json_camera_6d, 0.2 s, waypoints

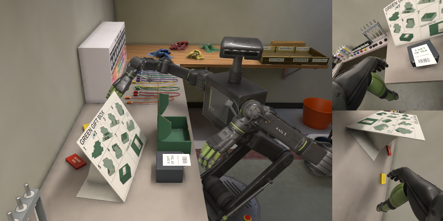R -267 -61 1469, -49 67 55, -29 47 -83, 89, tips 15 -5 124, 21 99 126, 4 99 125, -12 100 122, -27 97 106. L 172 175 977, -7 84 53, 91 -16 37, 84, tips 15 3 125, 21 -96 126, 4 -96 125, -13 -96 122, -27 -94 108. Base. Camera 804, 2 -87 -49
{"right": {"position": [-0.267, -0.061, 1.469], "rotation": [0.823, 0.567, 0.041, -0.285, 0.474, -0.833], "gripper": 0.089, "thumb": [0.015, -0.005, 0.124], "index": [0.021, 0.099, 0.126], "middle": [0.004, 0.099, 0.125], "ring": [-0.012, 0.100, 0.122], "little": [-0.027, 0.097, 0.106]}, "left": {"position": [0.172, 0.175, 0.977], "rotation": [-0.400, -0.511, 0.761, 0.914, -0.161, 0.372], "gripper": 0.084, "thumb": [0.015, 0.003, 0.125], "index": [0.021, -0.096, 0.126], "middle": [0.004, -0.096, 0.125], "ring": [-0.013, -0.096, 0.122], "little": [-0.027, -0.094, 0.108]}, "base": [0.000, 0.000, 0.000]}

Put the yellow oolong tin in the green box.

{"right": {"position": [-0.290, -0.046, 1.461], "rotation": [0.845, 0.518, 0.131, -0.166, 0.489, -0.856], "gripper": 0.089, "thumb": [0.015, -0.005, 0.125], "index": [0.021, 0.099, 0.126], "middle": [0.004, 0.098, 0.125], "ring": [-0.012, 0.099, 0.122], "little": [-0.028, 0.099, 0.105]}, "left": {"position": [0.173, 0.175, 0.977], "rotation": [-0.400, -0.512, 0.760, 0.914, -0.160, 0.373], "gripper": 0.084, "thumb": [0.015, 0.003, 0.124], "index": [0.021, -0.097, 0.125], "middle": [0.004, -0.096, 0.125], "ring": [-0.013, -0.096, 0.122], "little": [-0.028, -0.097, 0.106]}, "base": [0.000, 0.000, 0.000]}
